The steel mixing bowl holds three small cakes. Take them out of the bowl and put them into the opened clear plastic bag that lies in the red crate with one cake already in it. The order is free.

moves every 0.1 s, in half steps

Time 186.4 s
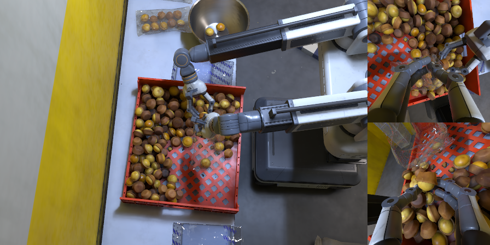C571 R519892393536562430410544493024t500479645i512521647m488520646e522851440 L513871373467590528531482593000t500503646i512496648m488495648e558818360

hold
hold
hold
hold
hold
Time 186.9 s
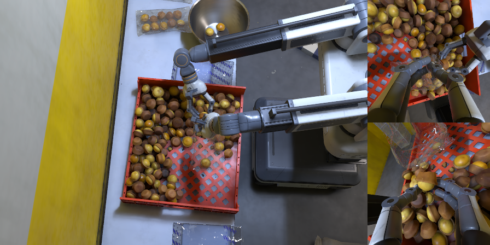C571 R519892393536562430410544493024t500479645i512521647m488520646e522851440 L513871373467590528531482593000t500503646i512496648m488495648e558818360

hold
hold
hold
hold
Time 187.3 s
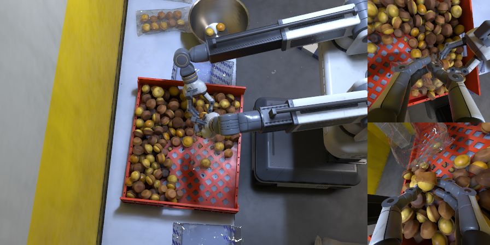C571 R519892393536562430410544493024t500479645i512521647m488520646e522851440 L513871373467590528531482593000t500503646i512496648m488495648e558818360

hold
hold
hold
hold
hold
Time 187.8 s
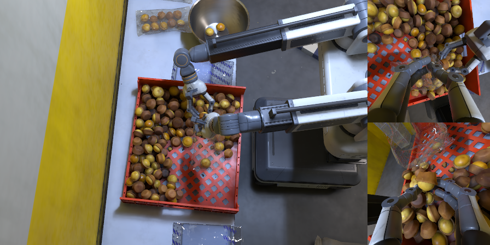C571 R519892393536562430410544493024t500479645i512521647m488520646e522851440 L513871373467590528531482593000t500503646i512496648m488495648e558818360

hold
hold
hold
hold
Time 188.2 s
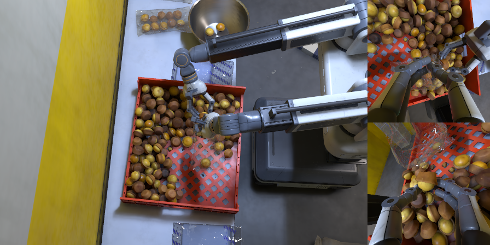C571 R519892393536562430410544493024t500479645i512521647m488520646e522851440 L513871373467590528531482593000t500503646i512496648m488495648e558818360

hold
hold
hold
hold
hold
